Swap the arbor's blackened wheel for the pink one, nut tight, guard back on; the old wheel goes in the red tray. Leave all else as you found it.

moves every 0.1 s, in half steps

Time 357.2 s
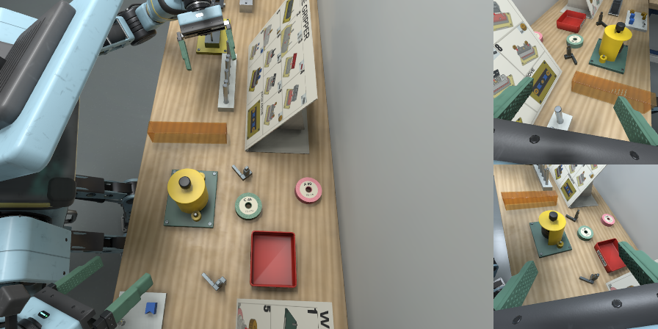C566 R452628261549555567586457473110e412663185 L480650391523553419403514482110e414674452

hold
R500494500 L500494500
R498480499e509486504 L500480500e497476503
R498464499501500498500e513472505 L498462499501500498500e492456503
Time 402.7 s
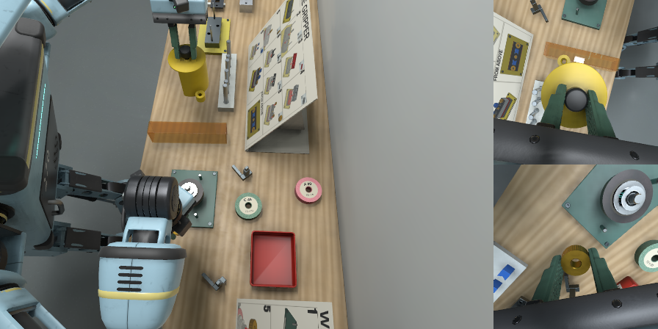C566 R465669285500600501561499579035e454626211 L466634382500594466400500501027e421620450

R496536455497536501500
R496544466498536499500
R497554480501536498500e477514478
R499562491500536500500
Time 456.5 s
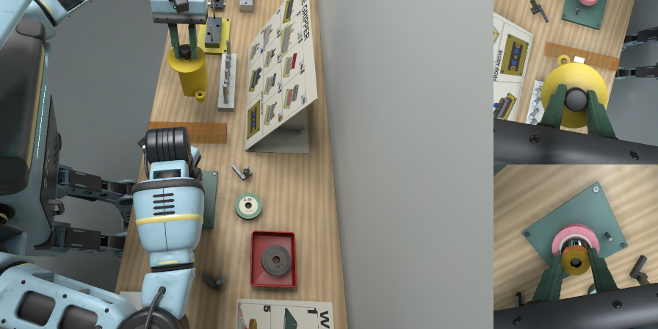C566 R467674313500600501545500589034e468628236 L466634382500594466400500501027e421620450

R500500500498608499500e500494500
R500500500498608499500
R500500500498608499500
R500500500498608499500
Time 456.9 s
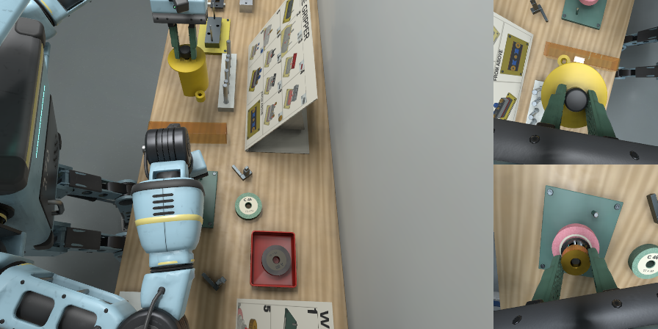C566 R467674313500600501596500527034e468628236 L466634382500594466400500501027e421619450

R500500500498608499500
R500500500498608499500e502494501
R500500500498610499500
R500500500498608499500
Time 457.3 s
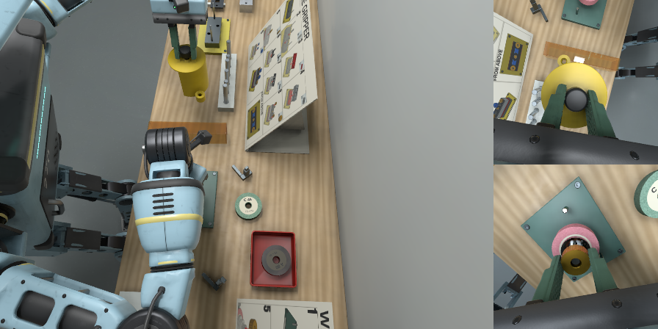C566 R467674313500600500585500447034e468627236 L466634382500594466400500501027e421620450

R500500500498608499500
R500500500498608499500
R500500500498608499500e500494500
R500500500498610499500
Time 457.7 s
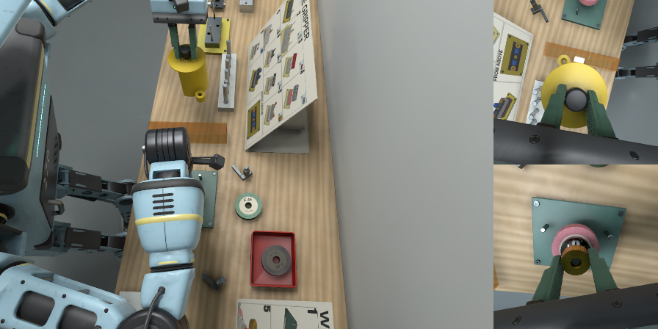C566 R467674313500600501519501402034e468627236 L466634382500594466400500501027e421620450

R500500500498610499500
R501500498498608499500
R501500498498608499500
R501500498498608499500e501494503
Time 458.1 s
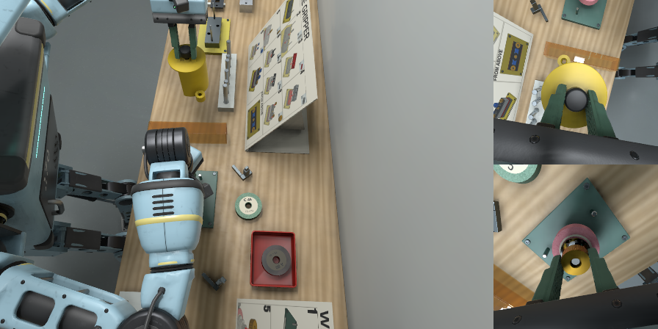C566 R467674313500600501441501419034e468628236 L466634382500594466400500501027e421619450

R500500500498610499500
R500500500498602499500
R501500498498564499500
hold
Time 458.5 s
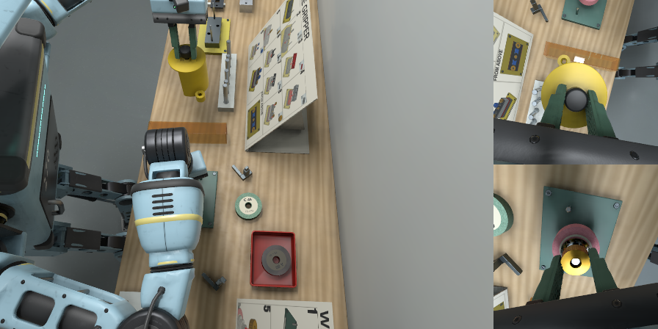C566 R467674313500600501406500466034e468628236 L466634382500594466400500501027e421620450

hold
hold
R501498498497454501510
R501498498497408501500
